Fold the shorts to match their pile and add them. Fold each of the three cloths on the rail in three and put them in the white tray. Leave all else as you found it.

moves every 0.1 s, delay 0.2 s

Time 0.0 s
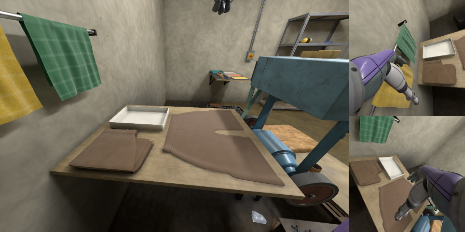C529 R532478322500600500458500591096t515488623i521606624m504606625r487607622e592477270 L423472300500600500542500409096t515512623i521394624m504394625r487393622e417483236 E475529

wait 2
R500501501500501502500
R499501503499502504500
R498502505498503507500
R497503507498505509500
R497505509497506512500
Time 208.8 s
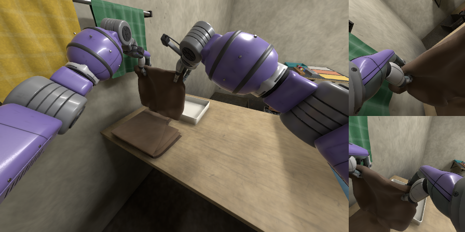C534 R504538379464586537536476590003t515533625i522552626m504551626r487549623e567529292 L464539402490594531461525411003t519460623i525443626m505443626r488448623e439530302 E506534

R497505506501500499500 L497504506
R498502503 L499501503
hold
L500500500
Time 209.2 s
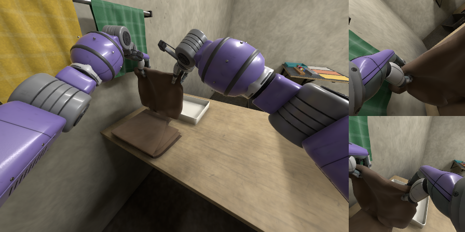C534 R502542383464586537536476590003t515533625i522552626m504551626r487549623e563530293 L462541406490594533461527412003t519460623i525443626m505443626r488448623e442529302 E506534

hold
hold
hold
hold
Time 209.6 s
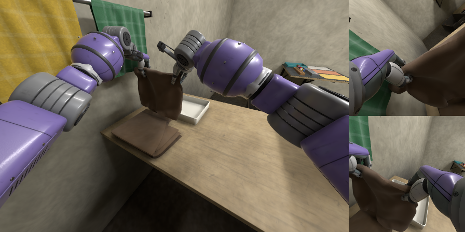C534 R501542383465586538536475590003t515533625i522552626m504551626r487549623e562530293 L462542407490594533461527412003t519460623i525443626m505443626r488448623e442529302 E506534

R500499499
hold
hold
hold
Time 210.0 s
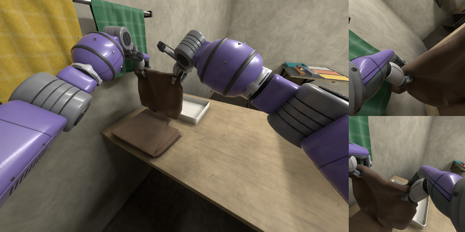C534 R501542383465586538536475590003t515533625i522552626m504551626r487549623e563530293 L462542407490594533461527412003t519460623i525443626m505443626r488448623e442529302 E506534

hold
hold
hold
hold
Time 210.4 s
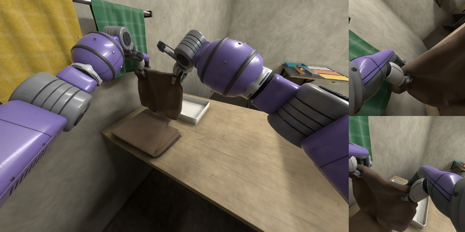C534 R501541383465586538536475590003t515533625i522552626m504551626r487549623e563530293 L462542407490594533461527412003t519460623i525443626m505443626r488448623e442529302 E506534

hold
hold
hold
hold
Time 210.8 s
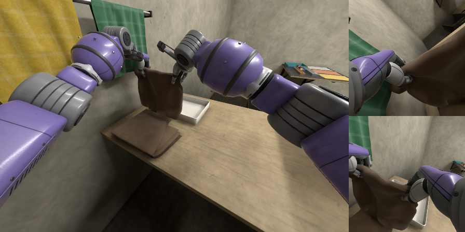C534 R501541383465586538536475590003t515533625i522552626m504551626r487549623e563530293 L462542407490594533461527412003t519460623i525443626m505443626r488448623e442529302 E506534

hold
hold
hold
hold
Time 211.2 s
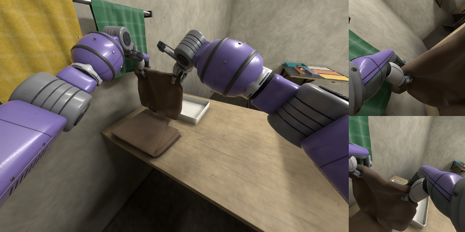C534 R501541383465586538536475590003t515533625i522552626m504551626r487549623e563530293 L462542407490594533461527412003t519460623i525443626m505443626r488448623e442529302 E506534

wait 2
R500502499 L499502499
R499506497 L498505497
R497510495 L496509496
R496511494 L496511494
R495512493 L495513493
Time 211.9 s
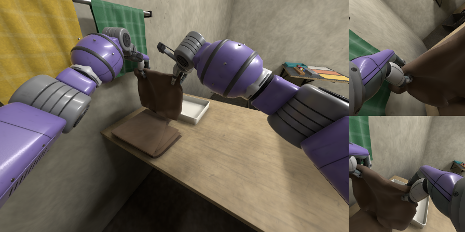C534 R501543383465586538536475590003t515533625i522552626m504551626r487549623e563531293 L462543406490594533461527412003t519460623i525443626m505443626r488448623e441531302 E506534

R495514492e504505499 L495514492500501499500
R495513492501499499500 L494513492
R495513491 L495512491500500499500
R495513491502499499500 L495513491501500499500
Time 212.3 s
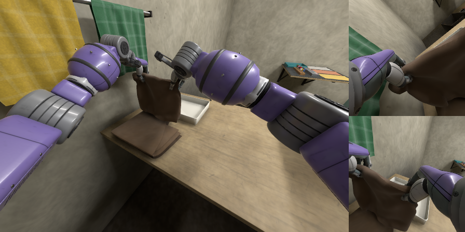C534 R499548380465586538536475590003t515533625i522552626m504551626r487549623e564534293 L460548403491594533461527412003t519460623i525443626m505443626r488448623e435538301 E506534

R495512491502498498500 L494513491501501498500
R494512491 L494513491
R494513490501499499500 L494512491
R494513490502499499500 L494513490500500499500
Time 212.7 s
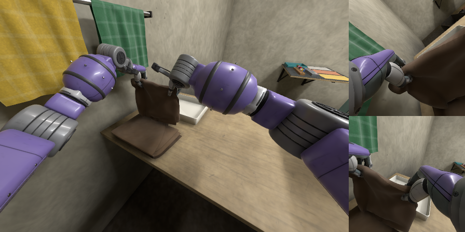C534 R497554376466585540534472590003t515533625i522552626m504551626r487549623e566538293 L457554400493594534461529413003t519460623i525443626m505443626r488448623e428545298 E506534

R494512490502498499500 L494512490501501498500
R493512489502498498500 L493512490
R493511489 L493511490
R494511489501499499500e502504499 L494511489501500499500
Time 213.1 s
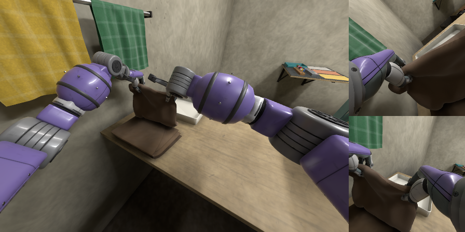C534 R494559372466585541531469590003t515533625i522552626m504551626r487549623e567542292 L455559396494593535461530413003t519460623i525443626m505443626r488448623e422551295 E506534

R494511489502499499500 L493511489
R493511489502498498500 L493511489500501499500
R493511489501498498500 L493511489500501498500
R493510489501499499500 L493510489
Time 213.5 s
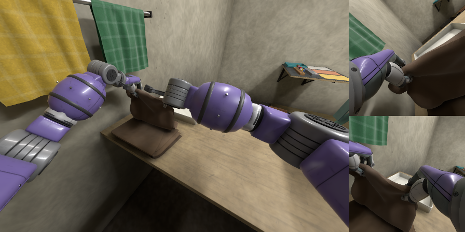C534 R492564368468584543529466589003t515533625i522552626m504551626r487549623e568544292 L452564391496593536461532414003t519460623i525442626m505443626r488448623e417556291 E506534

R493509489502499499500 L494509489501501499500
R495507491 L495507491
R496505493501499499500 L496505493500500499500
hold
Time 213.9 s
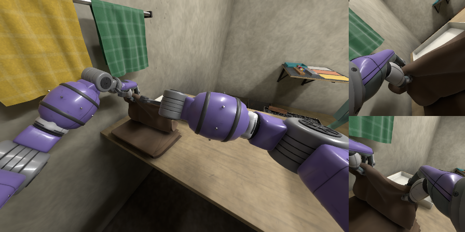C534 R489568363468584544527463589003t515533625i522552626m504551626r487549623e568547291 L449569386498593537460533414003t519460623i525442626m505443626r488448623e411560286 E506534

L499501499
hold
L500500500
hold
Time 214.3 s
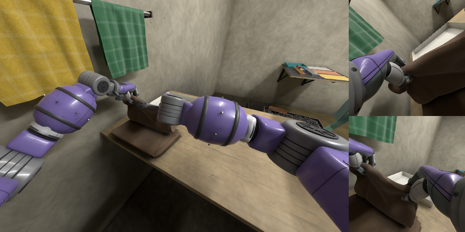C534 R488570361469584545526462589003t515533625i522552626m504551626r487549623e567548291 L448570384499593537461534415003t519460623i525442626m505443626r488449623e410562284 E506534

R500501499 L500501499
R499503497 L498503498
R497506495501500499500 L497506495501500499500
R495508493 L495509493
R494511490502499499500e498504500 L494511491501500499500
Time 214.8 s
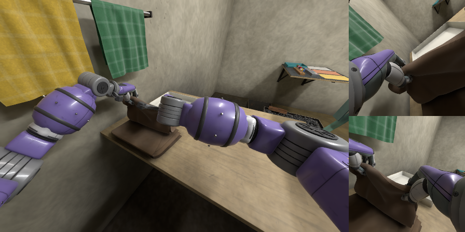C534 R487571360469584545526462589003t515533625i522552626m504551626r487549623e567549291 L448571384499593537461534415003t519460623i525442626m505443626r488449623e409562283 E506534

R494512489502499499500 L494512490501500499500
R494512489502500499500 L494513489501500499500
R493512489502500498500 L494513489501500499500
R493512489502499498500 L493513489501500498500
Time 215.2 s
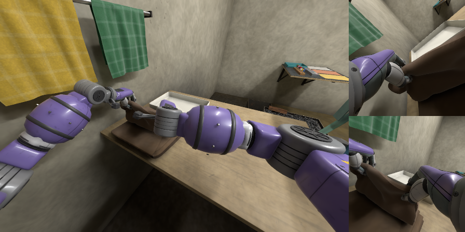C534 R485575356470583547524459588003t516533625i522552626m504551626r487549623e567551291 L446575380500592539461536415003t519460623i525442626m505443626r488449623e405565279 E506534

R493512489502499499500 L493513489501500498500
R493512489502500499500i497478490 L493512489502501499500
R494512489502500498500 L494512489501501499500
R494512489502500498500e495505499 L493512489501500499500
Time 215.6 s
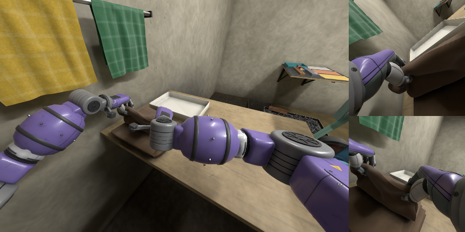C534 R482580352471582549523456587003t515533625i522552626m504551626r487549623e565554290 L443581375502591541462538416003t519460623i525442626m505443626r488449623e401568273 E506534

R493512488502499499500e495505499 L493512489501500499500
R493512488502499499500e495506499 L493512489501500499500
R493511489502499499500 L493512489501500498500
R493511489502500499500 L493512489
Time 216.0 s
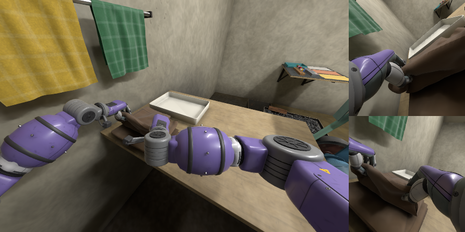C534 R479585347473581552521453585003t515534625i521552626m504551626r487549623e563557290 L440586370503590543462541417003t519460623i525442626m505443626r488449623e397569266 E506534

R493512488502500498500 L493512488
R493511488 L493511488500500499500
R493511488501499499500 L493512489501500499500
R493510489501499499500 L494510490501500499500
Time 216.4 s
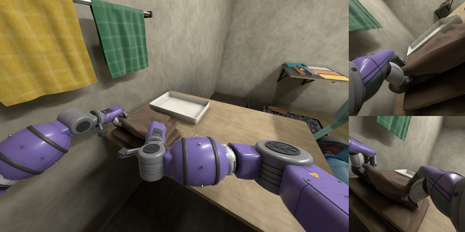C534 R477590342474580554520449584003t515534625i521552626m504551626r487549623e560561289 L437591365505590543463542417003t519460623i525442626m505443626r488448623e393570260 E506534

R495507492501500499500 L494509492500500499500
R496506495501500499500 L495507495
Lt500473487m500512495
hold
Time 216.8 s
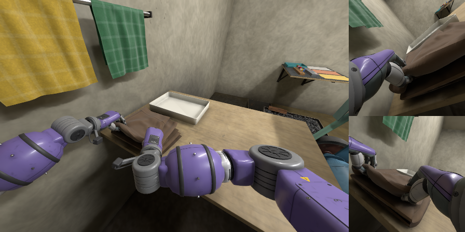C534 R474593338475579556519447583003t515533625i521552626m504551626r487549623e558564288 L435594362507589545464544418003t519461623i525442626m505443626r487448623e390569254 E506534

R499503499
Re500497501 Li495520491r500503499
hold
hold
hold
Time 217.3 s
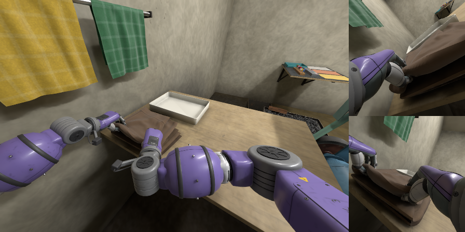C534 R474593338475579557519446582004t515533625i521552626m504552626r487549623e557564288 L435594361507589545464544418003t519461623i525442626m505443626r487448623e389569254 E506534

R499500500t503533485i498481491m501491495r500500499 L499502500t499475489i495518493m499510495r500500499
R500498500t501516493i500496497m500503498r500510501 L499500500t498491496i496506497m499499498r500492500
R500497501t500494498i500515500m500514499r500520501 L499498501t496513501i497489499m499486499r500482500
R500496502t499484500i500522500m500525501r500522500 L499497501t497522501i498486499m500482499r500479500
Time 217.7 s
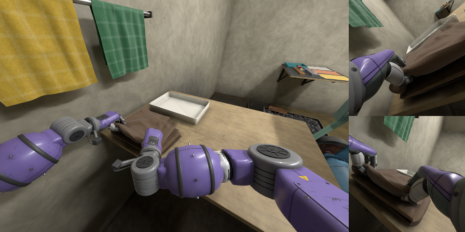C534 R474593338475579556518447583004t516533625i522552626m504552626r487550623e557563289 L435594361507589545464544418004t518461623i523442626m504443626r487448623e389569254 E506534

R500496502t499480500i499521499m500522500r501514499 L500497502t498523501i499481499m501483500r501486499
R500496501t499486500m500512500r501508498 L501496502t499514500i500488500m500492500r501491499
R500496500t500496500i499504499m500502499r501505499 L500497500t500505500i500495500
R500496499m500499500 L499497499t500501500
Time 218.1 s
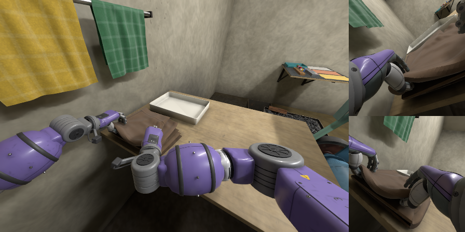C534 R474592338475579556518447583042t515518624i522574626m504577625r487572623e557563289 L435593362507589544464543418042t515481624i521425625m504424625r487427622e389569254 E506534

R499496496 L498496496t500499500
R499497492t500501500 L497496493i500501500
R498497488 L496497489t500499500
R497497486 L495497488
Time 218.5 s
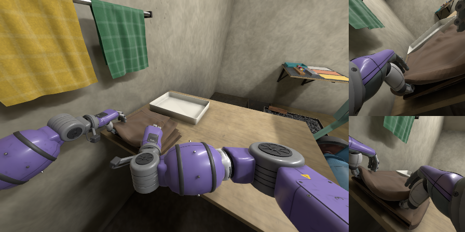C534 R474590337475579556518447583045t515516624i521576625m504577625r488576622e557562289 L434591361506589544464543418046t515484624i521423625m504423625r488423622e389568254 E506534

R497498485e496500501 L494497487
R496498483e495499501 L493498485
R496498482 L492498484
R496497482 L492498485
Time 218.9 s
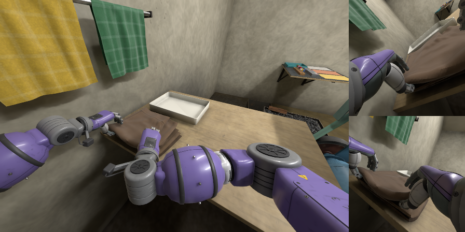C534 R473589331475579556518447583045t515517624i521576625m504577625r488576622e556563289 L432590355506589544464544418045t515483624i521424625m504423625r488423622e385564249 E506534

R497497483 L493498485
R497497486 L494497487e491479490
R498499491 L497498492e494484494
Le498494498
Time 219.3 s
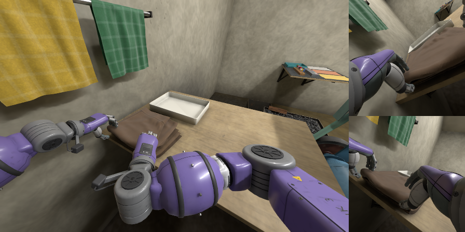C534 R471588324475579556518447583045t515517624i521576625m504577625r488576622e554564289 L429589349507589545464544418045t515483624i521424625m504423625r488423622e381557243 E506534

R500500500
hold
R500499500 L500499500
R502492501500501501500 L502492501500498500500
R505484503499502501500e502492504 L505484502501496500500
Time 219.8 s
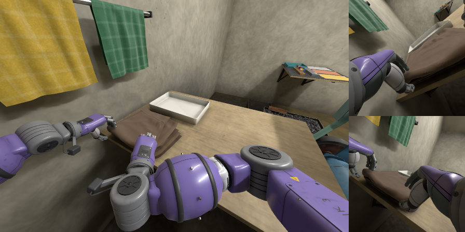C534 R471588322475579556518447583045t515517624i521576625m504577625r488576622e553564288 L428589348507589544464543418045t515483624i521424625m504423625r488423622e379554241 E506534

R509475505499503502500e504487505 L509475502501494501500
R513469507500503502500t500497500i500503500m500503500r500504500e507485505 L513470503502492501500t500503500i500496500m500497500r500496500
R517469511500500500500t500492500i500509500m500509500r500509500e516483504 L516469506503491500500t500509500i500491500m500491500r500491500
R521473516500497497500t500486500i500514500m500514500r500514500e526481503 L518473508502490500500t500514500i500486500m500486500r500486500
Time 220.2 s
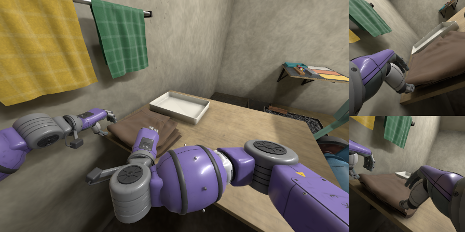C534 R474579324475579556522448583045t515517624i521576625m504577625r488576622e554561290 L431580348503589546469544416045t515483624i521424625m504423625r488423622e380556243 E506534

R526476522500494495500t500483500i500516500m500516500r500517500e535478500 L520475510503489500500t500517500i500484500m500484500r500484500
R530478527500492494500t500483500i500517500m500517500r500514499e542478496 L522477511503489499500t500514501i500483500m500483500r500483500
R534478531500491494500t500484498i500515499m500516500r500516499e546477492 L524478512503489499500t500515499i500485499m500484500r500485500
R536479533501491494500r500511500e545479488 L525479513503489500500t500510498r500490499
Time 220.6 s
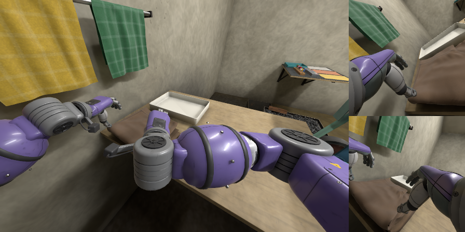C534 R483568331476580555515448584078t515500625i521593625m504593625r488594622e564553291 L438569352496587549482548414078t515500624i521406625m504407625r488406622e387565253 E506534

R536481534501491495500e541481486 L525481513504489500500
R535482533500491495500 L524482513504489499500
R532483531500491494500 L522484511503489499500r500499500
R529484528501492494500 L521484509503489500500
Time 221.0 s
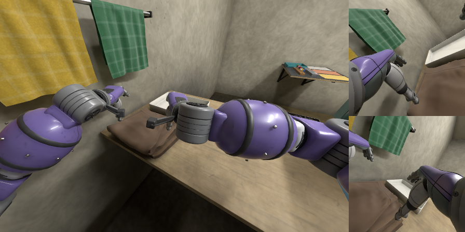C534 R498560345476582552499446584096t515488623i521606624m504606625r488607622e582544286 L448560358489585552497552415096t515512623i521394624m504394625r488394621e400571269 E506534

R523486522501492495500 L518486506503489500500
R517486516501492495500 L516486502504490499500
R510487509505495497500e509490494 L513487498507494500500
R505488503509499499500 L510489495510498501500
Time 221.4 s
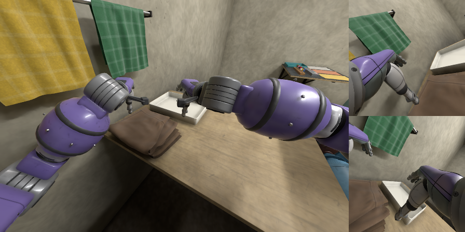C534 R509553356477584549484447583096t515488623i521606624m504606625r488607622e593538281 L456553361481582553511556418096t515512623i521394624m504394625r488393621e414571282 E506534

R503490500511501500500 L508490494511500501500
R502490499513502501500 L508490494512502501500
R502490500514503502500 L508491493513503501500
R501490500514503502500 L507491493514503501500e493505492
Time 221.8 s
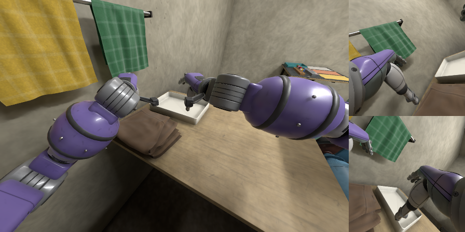C534 R512548358477577559481437575096t515488623i521606624m504606625r488607622e596536279 L461548360479574564514567427096t515512623i521394624m504394625r488393621e419572284 E506534

R501490499514503502500 L507490494514502501500e493504493
R501490499515503502500 L507491494514502501500
R502491500514503502500 L507491493513502501500
R501492500514503502500 L507492493513503502500
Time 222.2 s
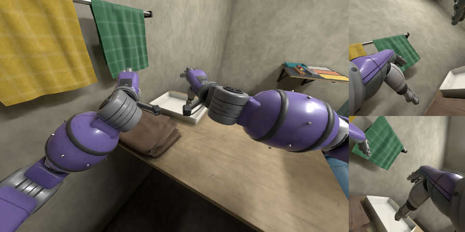C534 R512543358478562575487422561096t515488623i521606624m504606625r488607622e596542279 L464543357480559578510581442096t515512623i521394624m504394625r488393621e416575281 E506534

R501492500514503501500e496512500 L506492494513503502500
R500492499514503501500e496512500 L505492493514503501500
R501492500514503502500e495513500 L505492493514502501500
R501493500514503502500 L505493493514502501500
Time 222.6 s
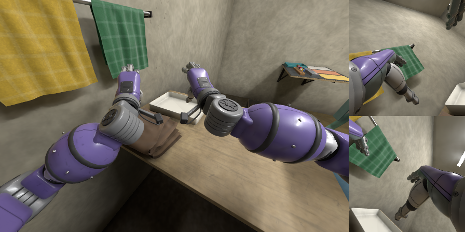C534 R513538359480545587491411544096t515488623i521606624m504606625r488607622e595549278 L467539355483542589506591458096t515512623i521394624m504394625r488393621e415577278 E506534

R501493501514503502500 L505493493514502501500
R500494500514503502500 L504494493513503501500
R500494500514503502500 L503495493513503501500
R500494500514503501500e493510501 L503496492513502501500e494502493
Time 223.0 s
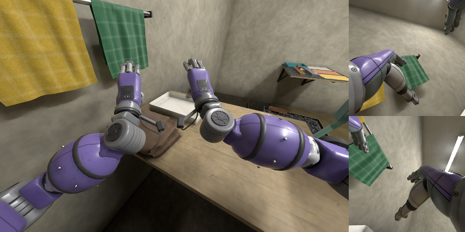C534 R513534359483526595495403525096t515488623i521606624m504606625r488607622e593555278 L469535352485523596503597477096t515512623i521394624m504394625r488393621e413580274 E506534

R501495501515503501500e492509502 L503495491514502501500
R500496500515503502500e491509502 L502495491514502501500
R500497500514503502500 L501497492513503501500
R500496500514503502500 L500497491513503502500
